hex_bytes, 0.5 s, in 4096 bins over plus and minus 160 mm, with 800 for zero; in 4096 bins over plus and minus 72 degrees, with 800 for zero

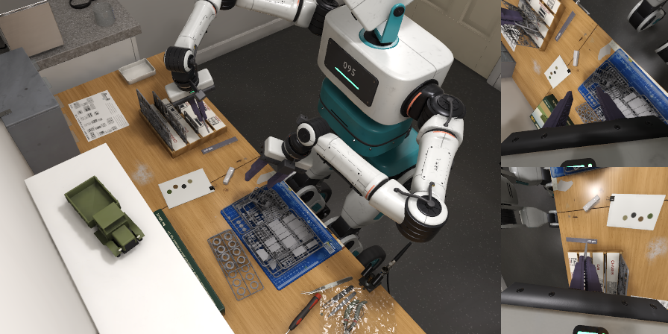R -127 972 951, 15 97 18, -90 21 -37, 3. L 49 983 719, -45 89 11, 89 45 -1, 59. Base. Camera 1127, 2 79 61, 100 -2 0

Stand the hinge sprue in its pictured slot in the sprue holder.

1717C3A076D5654759FFC6D4A048BD6798625A68A0800800800
